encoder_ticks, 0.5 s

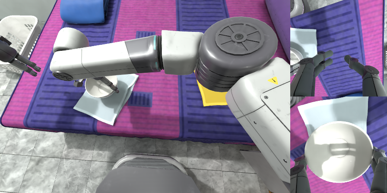R joints 114 -17 -103 74 90 -78 27, 570 242 95, 0 0 -100, 43 90 0, 126, tips 0 -81 141, 12 82 141, -12 81 142. L joints 131 88 -104 99 -90 89 82, 571 500 194, 0 0 -100, 32 95 0, 28, tips 0 23 145, 12 -22 146, -12 -22 146. Torso joints 27. Camera 330 10 600, 34 5 -94, 6 -100 -3
3350,1851,880,2885,3069,1163,2351,126,0,-81,141,12,82,141,-12,81,142,3541,3054,864,3174,1021,3057,2982,28,0,23,145,12,-22,146,-12,-22,146,27

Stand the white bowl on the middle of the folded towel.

3317,1837,859,2860,3047,1185,2347,126,0,-56,149,12,60,149,-12,61,149,3541,3054,864,3174,1021,3056,2982,28,0,24,145,12,-22,146,-12,-23,146,27
